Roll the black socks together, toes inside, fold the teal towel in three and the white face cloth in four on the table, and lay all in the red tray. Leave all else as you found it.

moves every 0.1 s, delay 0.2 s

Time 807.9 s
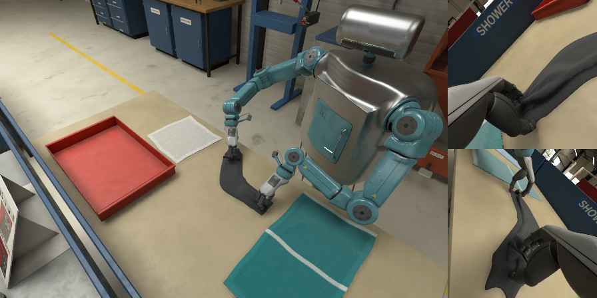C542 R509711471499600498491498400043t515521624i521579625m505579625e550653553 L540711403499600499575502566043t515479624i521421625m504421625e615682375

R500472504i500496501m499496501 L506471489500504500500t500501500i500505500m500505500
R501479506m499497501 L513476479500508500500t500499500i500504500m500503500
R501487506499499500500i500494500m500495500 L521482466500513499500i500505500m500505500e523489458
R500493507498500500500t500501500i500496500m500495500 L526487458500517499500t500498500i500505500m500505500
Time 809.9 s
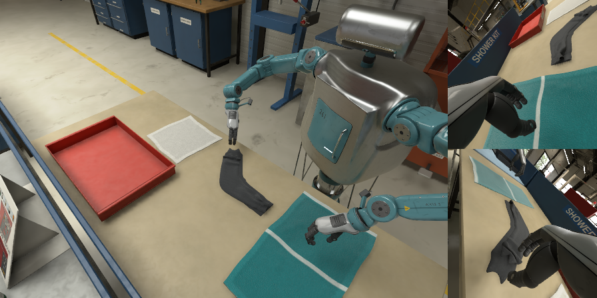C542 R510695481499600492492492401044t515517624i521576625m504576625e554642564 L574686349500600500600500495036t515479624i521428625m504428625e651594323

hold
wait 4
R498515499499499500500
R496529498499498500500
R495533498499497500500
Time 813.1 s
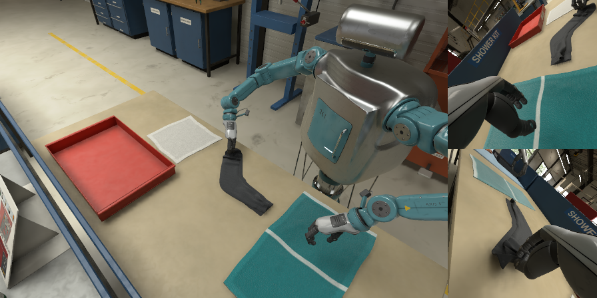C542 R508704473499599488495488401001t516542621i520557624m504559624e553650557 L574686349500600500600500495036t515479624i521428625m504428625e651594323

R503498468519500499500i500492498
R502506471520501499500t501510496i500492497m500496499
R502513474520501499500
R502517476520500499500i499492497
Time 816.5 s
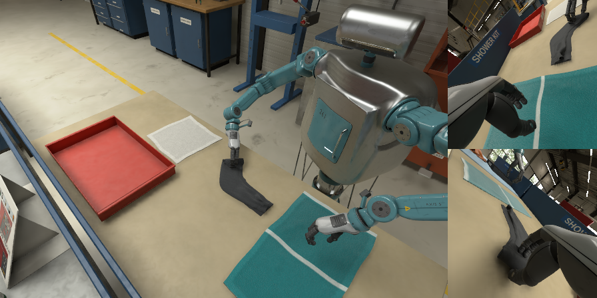C542 R511709459499596472496472404037t515521624i521573625m504573626e554659550 L574686349500600500600500495036t515479624i521428625m504428625e651594323

R501506497494500500500t500505500i500493500m500494500
R501506497494500500500t500508500i500490500m500494499
R501506496494500500500t500501501i500495500m500494500
R501505496494500500500t500500501i500495500m500495500
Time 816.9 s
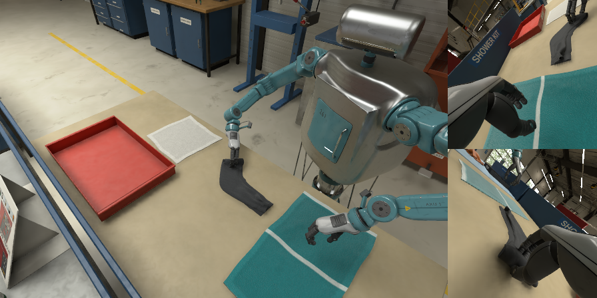C542 R511710458498594466496466406023t516529624i521567625m504566626e556661550 L574686349500600500600500495036t515479624i521428625m504428625e651594323

R501504497494500500500t500500501i500495500m500495500e504505498
R501502497m500494500
R501498497500499499500t500501501i500494500m500494500
R501487493507499499500t500502500i500493499m500493499
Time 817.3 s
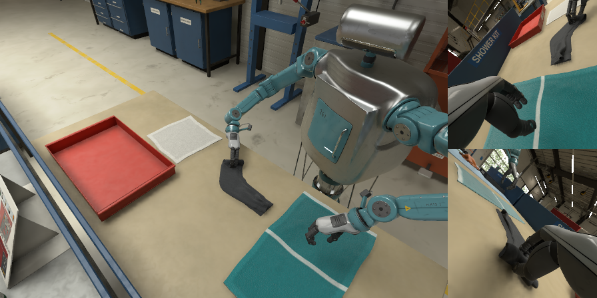C542 R511710457497590457496457410010t516535623i521560626m504560626e558663549 L574686349500600500600500495036t515479624i521428625m504428625e651594323

R500476488515499499500t500504500i500492499m500493499
R499475484521500499500i500492499m500493499
R498482480524501499500t500502500i500492499m501493499
R498489477525501499500t500505499m501495499
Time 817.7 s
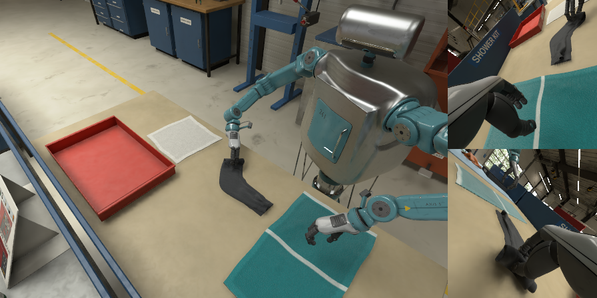C542 R511705454499594467497467406007t515533625i521556626m504554626e552658549 L574686349500600500600500495036t515479624i521428625m504428625e651594323

R497495476526501499500t501514496i499492497m501495497
R497502477526501499500t501522493i498488495m500493496
R498508478525501499500t502527491i498486494m500492495
R499514478524500499500
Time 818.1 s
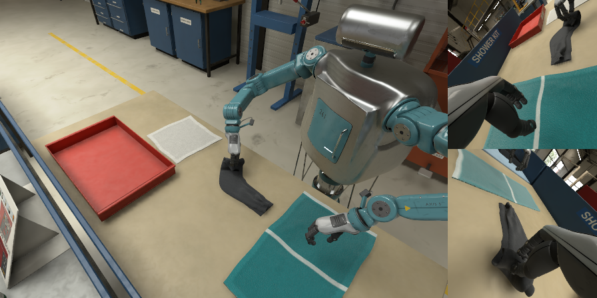C542 R510700446500600503496503400006t515531626i522552626m504551627e538653533 L574686349500600500600500495036t515479624i521428625m504428625e651594323

R499515480522500499500t502526491
R499509486514500500500t502520494i499492497m501497498
R499503492t501513497i499499499m501501499
R500501495t500502498i500510500m501510500
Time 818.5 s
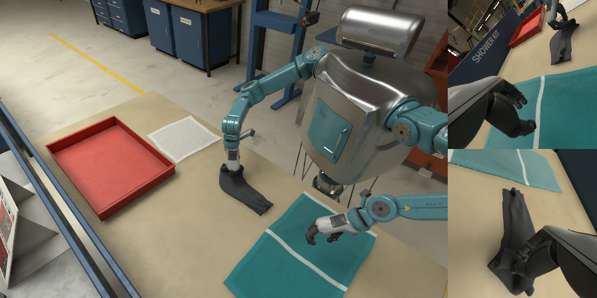C542 R509705438502592538496538408004t515532626i521551626m503550625e532651509 L574686349500600500600500495036t515479624i521428625m504428625e651594323

R500497495498500500500t500495498i500516499m501514499
R500482497492500500500t500489498i500521499m501517499
R500468502484500501500t500499500i500504500m500504500
R501471517479500501500t500499500i500501500m500502500
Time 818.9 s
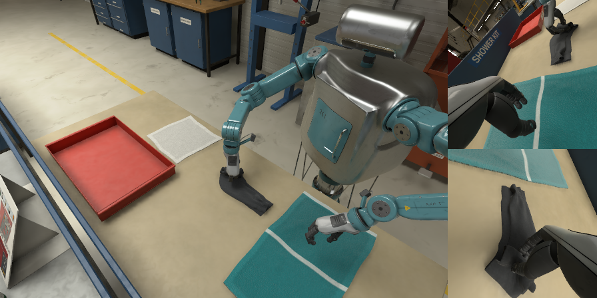C542 R509706436502591542495542410009t515533625i521557626m504557625e531650504 L574686349500600500600500495036t515479624i521428625m504428625e651594323

R502480531477500500500t500497501i500501500m500503501
R502488542475500500500t500491500i500507500m500509500
R502492544476500501500
R501496530485500501500
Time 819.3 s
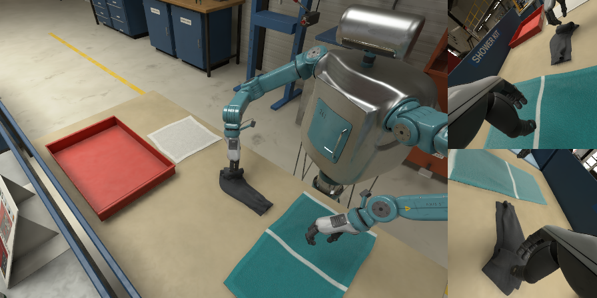C542 R509694441500599515495515401025t515527624i521568625m504567625e533651523 L574686349500600500600500495036t515479624i521428625m504428625e651594323

R500499511494500500500
hold
hold
hold
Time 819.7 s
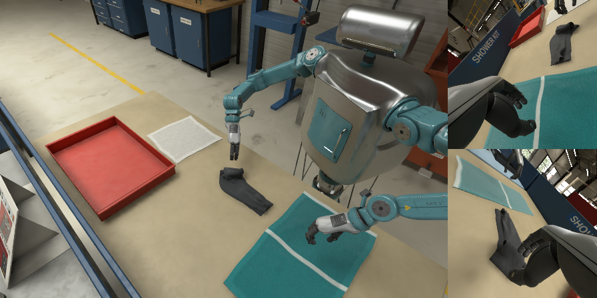C542 R510692452499600491495491401040t515520624i521574626m504575625e542652543 L574686349500600500600500495036t515479624i521428625m504428625e651594323

R501516495495503501500m500499500
R502531490489506501500i500499500m500501500
R503537489488507501500t500501500m500499500
R502534489489506502500
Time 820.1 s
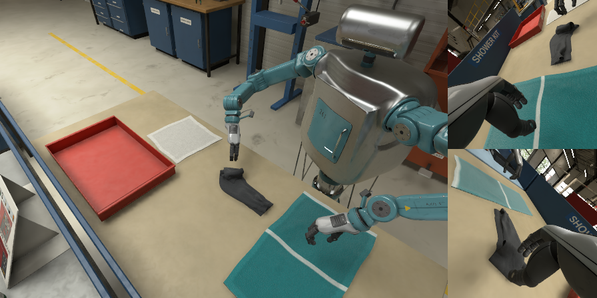C542 R510694451499599488494488401040t515519624i521574626m504575625e543653543 L574686349500600500600500495036t515479624i521428625m504428625e651594323

R501526493493504501500
R500518497496501501500t500502500i500497500m500498500
R500510498497500501500t500504500i500496500m500496500
R501506499496500500500t500505500i500494500m500493500
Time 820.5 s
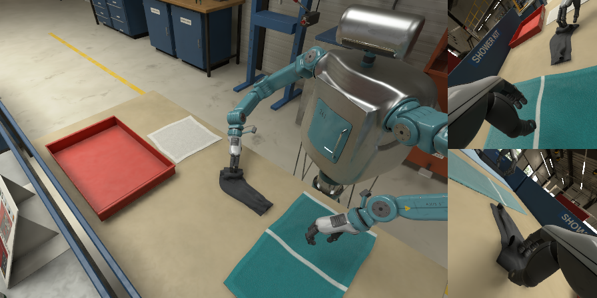C542 R511708446496596474486473405038t515520624i521573626m504574625e551661543 L574686349500600500600500495036t515479624i521428625m504428625e651594323

R500506497495500500500i500494500m500496501
R500506497494500501500t500505501i500494500m500494501
R501506497494500501500t500508501i500494500m500495500
R501506497494500501500t500501501i500494500m500494500
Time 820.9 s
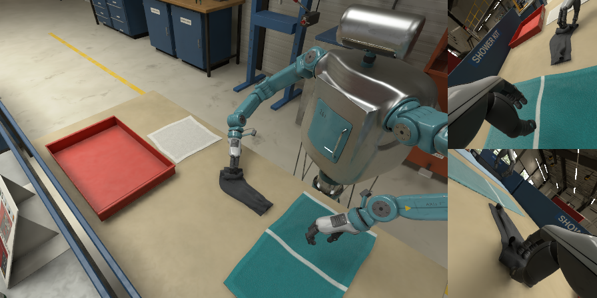C542 R510710445495595468486467407026t515526624i521568626m504568625e552663543 L574686349500600500600500495036t515479624i521428625m504428625e651594323

R500506497495499500500t500502500i500493499m500494499
R500505497495499500500t500502501i500493500m500494500
R501503497i500494500m500494500
R501498498500500500500t499502501i500494500m500495500
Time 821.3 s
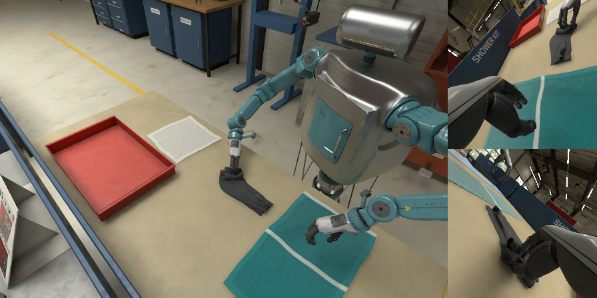C542 R510710444493591460486459410012t516534624i521561626m504562626e554665543 L574686349500600500600500495036t515479624i521428625m504428625e651594323

R501487494508497499500t500504500i500492499m500494499
R502476489516493498500t500506500i500492499m500494500
R501476484521491499500t500507500i500493499m500495500
R502482481523489500500t500504499i500493498m500494500
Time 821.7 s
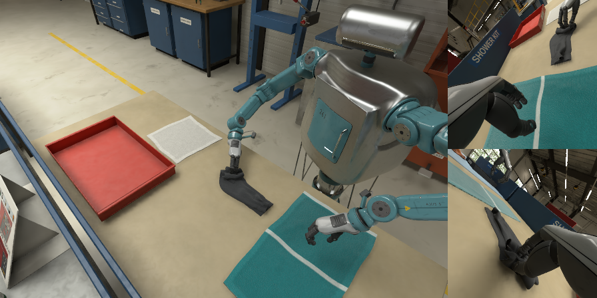C542 R510708442494592461488460409005t515536625i521555626m504556626e553664542 L574686349500600500600500495036t515479624i521428625m504428625e651594323

R502489480524487500500m500493499
R502495479525487501500t500514496i499492497m500496497
R503502479526487502500t501522493i498489496m500495496
R504508479525487503500t502528490i497486494m500494495
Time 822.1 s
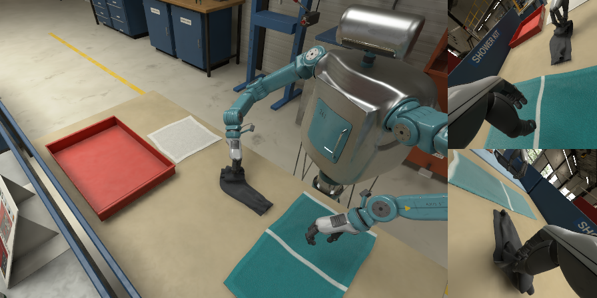C542 R511700436499600492503492400002t515534626i522551626m504551627e538656528 L574686349500600500600500495036t515479624i521428625m504428625e651594323

R504514479525487504500
R504516480523488505500t502526491i499485494m501494497
R504510485514492504500t503519493i503489496m501498498
R503503491505497502500t502512496i504496498m501500499
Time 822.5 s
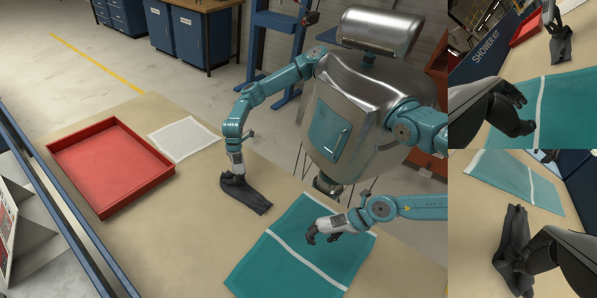C542 R512704428493595529522530407000t513536626i517551626m503551625e531650503 L574686349500600500600500495036t515479624i521428625m504428625e651594323

R502501495t501500498i502507500m500507500
R501498496498500499500t500494498i501515500m500514500
R501483497492500497500t500487498i501522498m500518500e494496513
R499469503485500495500t500499499i501506499m500502500
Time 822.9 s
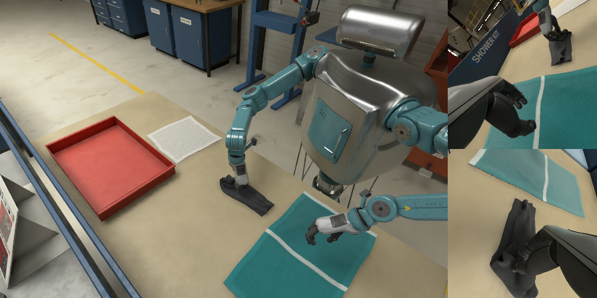C542 R513706424487590541527543414003t515535626i521552626m504553625e532647492 L574686349500600500600500495036t515479624i521428625m504428625e651594323

R495469516480500494500t500499500i500501500m500500501
R492479529478500493500t500497500i500502500m500503500
R489487539476500492500t500490500i499509500m500511500
R489493542477500492500i500509500
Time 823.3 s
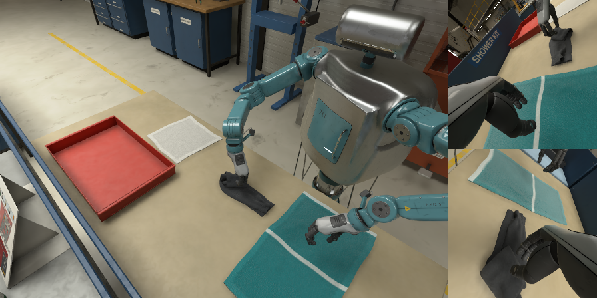C542 R513697424491596527529528408022t515529624i522566625m504565625e530647503 L574686349500600500600500495036t515479624i521428625m504428625e651593323

R492497529485500495500
hold
hold
hold
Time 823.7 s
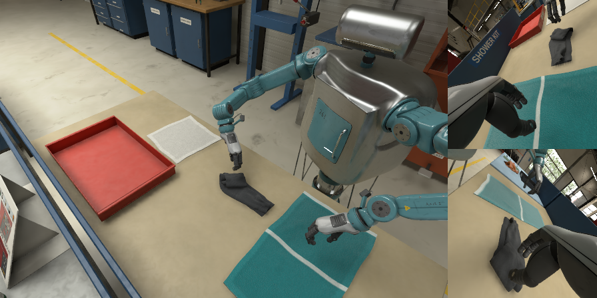C542 R509692439502600493530492405038t515520624i521574625m504574625e534652525 L574686349500600500600500495036t515479624i521428625m504428625e651593323

R496515498493508499500
R493530496487515498500
R493536496486517497500
R493534496487516498500
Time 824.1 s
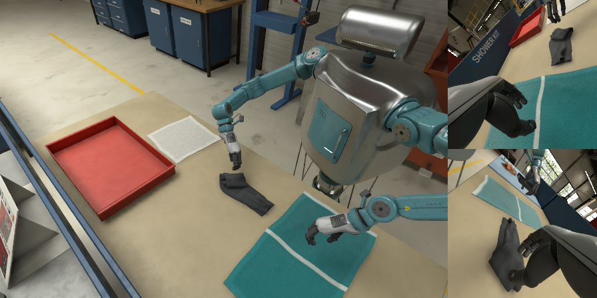C542 R509694438502599488526488404039t515520624i521574625m504574625e536654527 L574686349500600500600500495036t515479624i521428625m504428625e651593323

R496527498491510499500
R498518499496504500500t500502500i500498500m500497500
R500509498497501500500t500504500i500496500m500495500
R500505498496501500500t500507500i500493500
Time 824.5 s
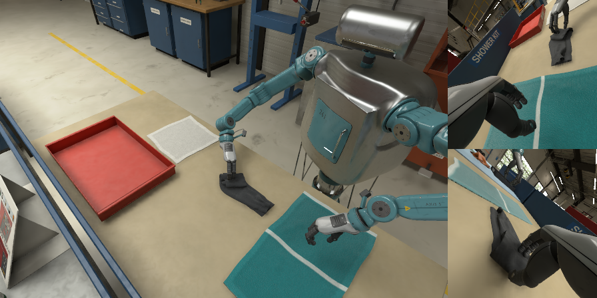C542 R506708436501595470505470405039t515520624i521574625m504574625e545663529 L574686349500600500600500495036t515479624i521428625m504428625e651593323

R501506497495500500500t500502501i500496500m500495500
R501506496494500500500t500503501i500494500m500493500
R501505496494500500500t500506501i500491500m500495500
R501506496494499499500t500501501i500496500m500495500
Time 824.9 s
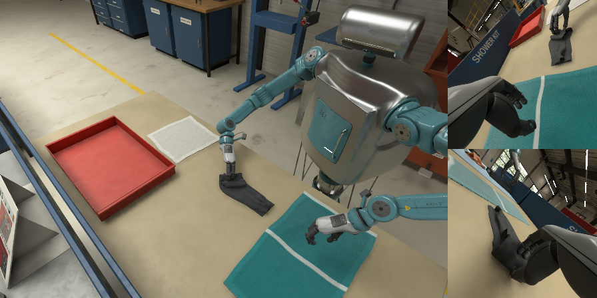C542 R506710435501593464503464407027t515527623i521569625m504569625e547665529 L574686349500600500600500495036t515479624i521428625m504428625e651594323

R502506496494499499500t499501501i500495500m500495500
R502505496495500500500t499501501i500495500m500495500
R502503497497500500500m500495500
R502498497500499500500t500501501i500495500m500494500
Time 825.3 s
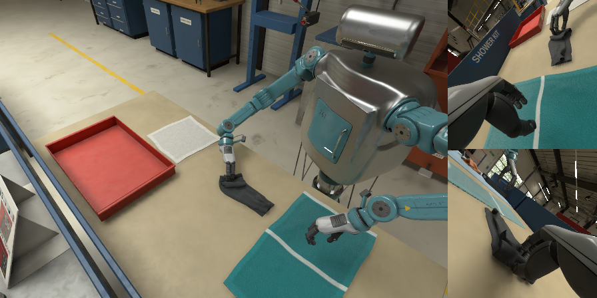C542 R506710434501590456503456410014t516534624i521563625m504563625e549668527 L574686349500600500600500495036t515479624i521428625m504428625e651594323

R504485493508496500500t500503501i500494500m500494500
R508472489516493501500t500505500i500494500m500494500e472473497
R511471485522490503500t500507499i500493499m500493499e466468487
R514479482525488504500t500507499i499492499m500493499
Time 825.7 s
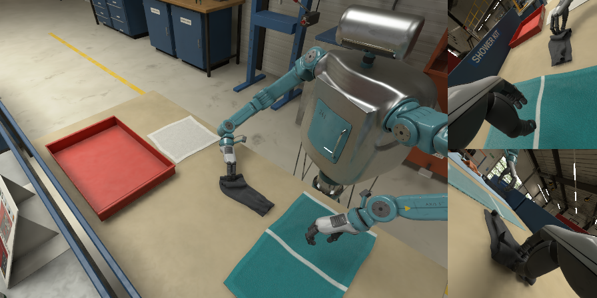C542 R507708432502591458505458410008t515535625i522558626m504557626e548667527 L574686349500600500600500495036t515479624i521428625m504428625e651593323

R516488480527487505500t500504499i499492498m500492499
R517494479527486506500t501509498i499494498m500496498
R517502479526487508500t501519494i499490496m501494496
R517510480524487509500t502526491i499487494m501493495
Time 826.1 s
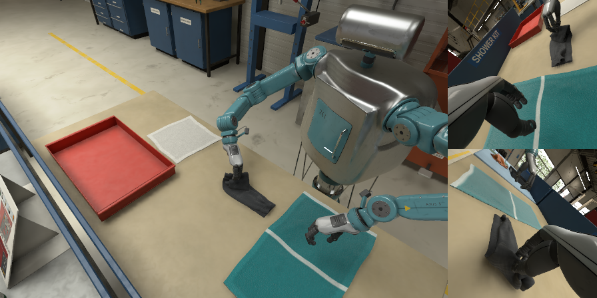C542 R511699427501599487520487403005t515534626i522554627m504553627e534654516 L574686349500600500600500495036t515479624i521428625m504428625e651594323

R517516481523487509500t502528490i499485494m501491496
R515517483521488508500i498486494m501492496
R510511488512493505500t501520493i498492496m501496497
R506504493504498502500t500513496i498497498m500499498
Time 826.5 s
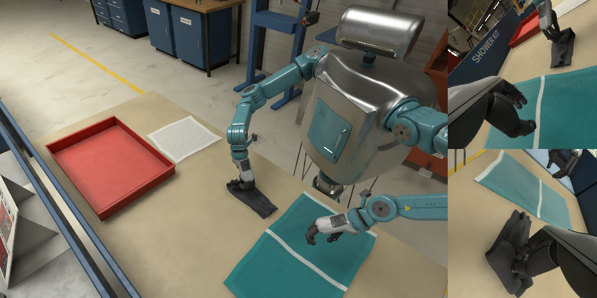C542 R519702419486595528539531414004t516533626i523552626m504552626e531647493 L574686349500600500600500495036t515479624i521428625m504428625e651593323

R503501495t499501498i500507499m500507499
R503497495498500499500t499494498i499514500m500513499
R501482497492500496500t499488498i499518499m500517499
R498468503486500492500t500497499i500504500m500504500
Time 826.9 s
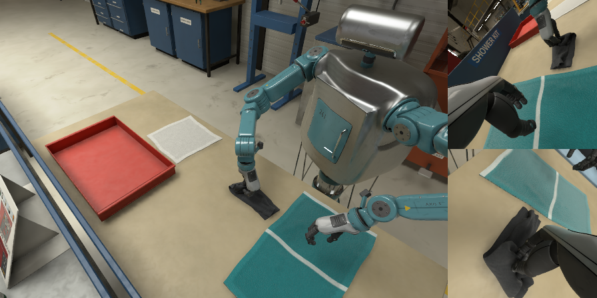C542 R522705415479590538542543420006t516534625i522555626m504555626e534646484 L574686349500600500600500495036t515479624i521428625m504428625e651593323

R489470515482500490500t500498500i500501500m500502500
R480481527479500489500t500497500i500502500m500502500
R474490535478500488500t500491500i500508500m500509500
R472495537479500488500
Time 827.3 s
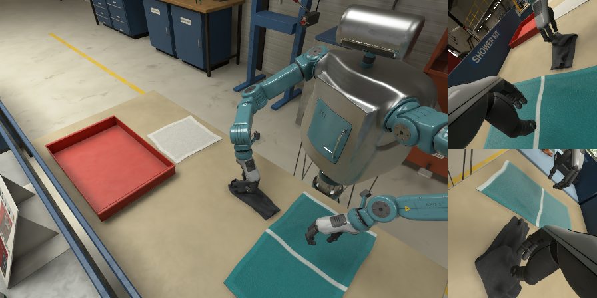C542 R521695416488597521546524414023t515528624i521566625m504566625e531646494 L574686349500600500600500495036t515479624i521428625m504428625e651593323

R482499524486500493500
R493501508
R499500500
hold
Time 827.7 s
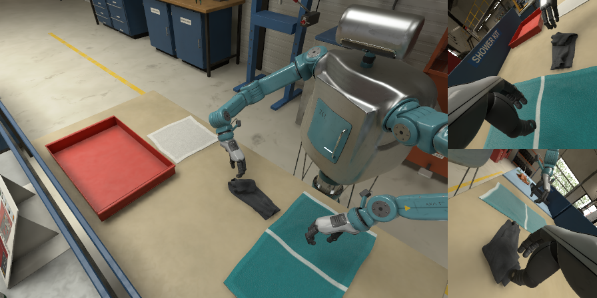C542 R512692428503600494547494412038t515520624i521573625m504574625e532651512 L574686349500600500600500495036t515479624i521428625m504428625e651594323

hold
R502515499494509497500t500498500i500502500m500502500
R504528497488519495500t500497500i500504500m500503500e519524524
R504533499485522495500m500503500
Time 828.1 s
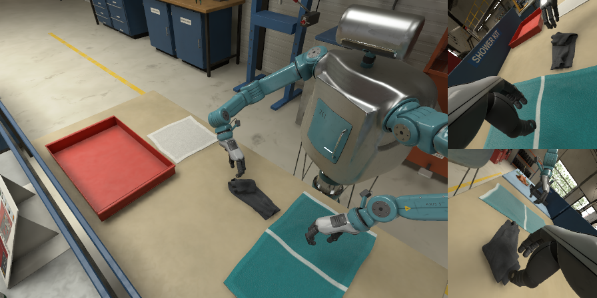C542 R511692429503600492547492412040t515519624i521574625m504574625e532651512 L574686349500600500600500495036t515479624i521428625m504428625e651594323

R503531499486520496500t500497501m500502500
R503527499491514497500i500501500 L500500500
R502520499495507499500t501503500i500497500m500497500
R501511498497502500500t501505500i500498500m500499500
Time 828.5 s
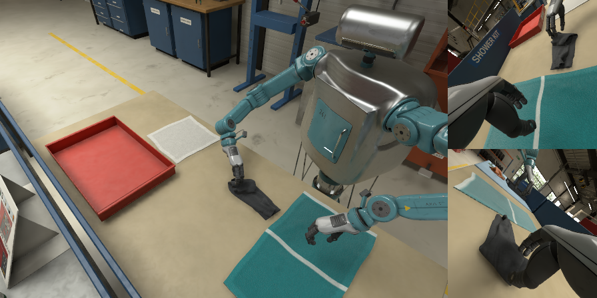C542 R513705427505596472520472406046t515516624i521578625m504578625e541662522 L574686349500600500600500495036t515479624i521428625m504428625e651594323

R500507498497500500500t501511498i500493499m500497499
R501506496496500499500t501517497i500489498m500495499
R502506496496500499500t501516497i500488498m500494499
R501504496496499500500t501512497i500491498m500494499
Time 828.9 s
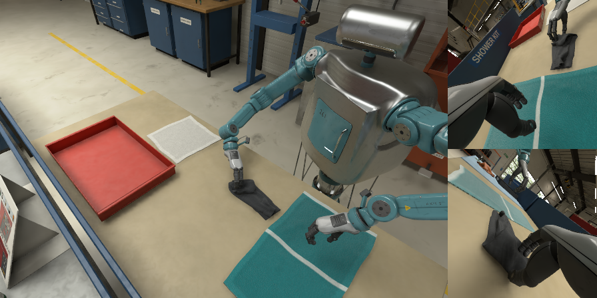C542 R513709426504594466513465407039t516521624i521575625m504576625e545665522 L574686349500600500600500495036t515479624i521428625m504428625e651594323

R501503497496499500500t501509498i499492498m500494499
R501503497496500499500i499492499m500495500
R501503497496500499500t500505499m500496500
R501503496496499500500t501505499i500493499m500496500
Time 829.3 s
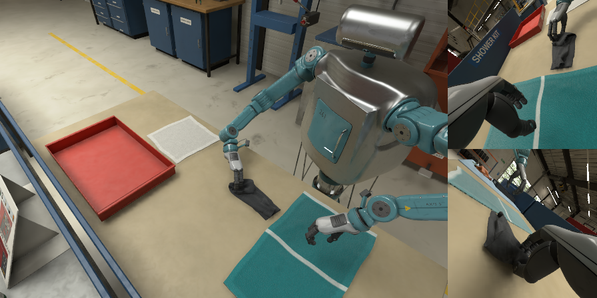C542 R513710424505591460513459410016t516537621i521566623m504569624e547668521 L574686349500600500600500495036t515479624i521428625m504428625e651594323

R501503496497499500500t501507499i500493499m500496500
R501501498i500493499
R500499501500499499500t501508498i500492498m500496499
R493496508501493500500t501508498i500491498m500495499
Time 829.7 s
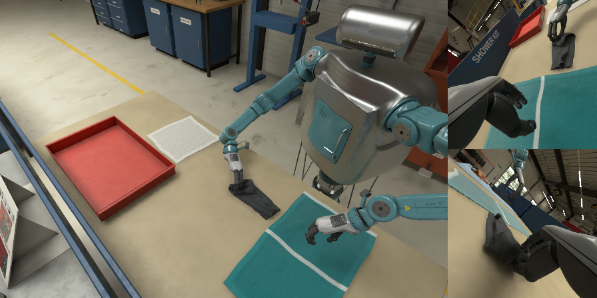C542 R513711423506589454513454412010t516538621i521562624m504564624e548669520 L574686349500600500600500495036t515479624i521428625m504428625e651594323

R487491514502487501500t501509497
R491482507507485502500i499492498m500496499
R501475496513485504500t501510497i499491498m500496499
R509474488517486507500
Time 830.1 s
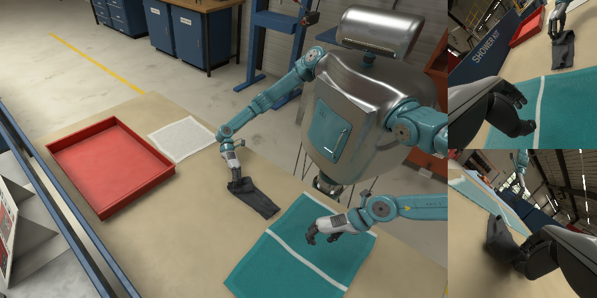C542 R511708426510589456521454413007t516539622i521560624m504561624e545667518 L574686349500600500600500495036t515479624i521428625m504428625e651594323

R512478485519486508500i500491497
R514484482521486510500t501512496i500490497m501496499
R516490480521487512500
R517497480520488512500m500496499
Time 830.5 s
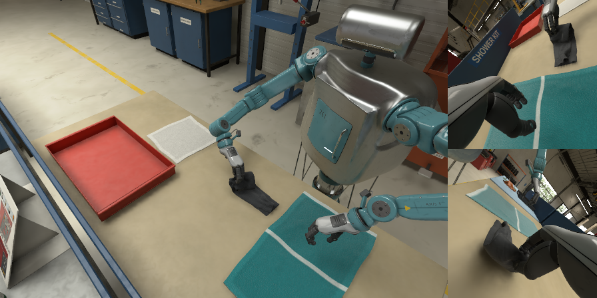C542 R513699423509597479543478412006t516539623i520559625m504560624e535656511 L574686349500600500600500495036t515479624i521428625m504428625e651594323

R516503482519490512500t501513495m500496499
R515509484517491512500t501514495i500490496m500496499e500484464
R514513484515492512500m500496499
R513516485514494512500
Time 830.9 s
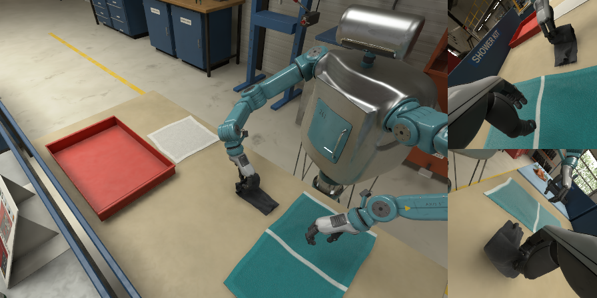C542 R519697417494600506558509419005t516538623i521558625m504559624e531648495 L574686349500600500600500495036t515479624i521428625m504428625e651594323

R513517486513494511500i499491497e510492465
R510511489508496507500t500510497i499494498m500498499e506491476
R506503493t499500500i499500500m500502501e502493489
R504500496500500500500t498489501i500510501m500510501e500495496
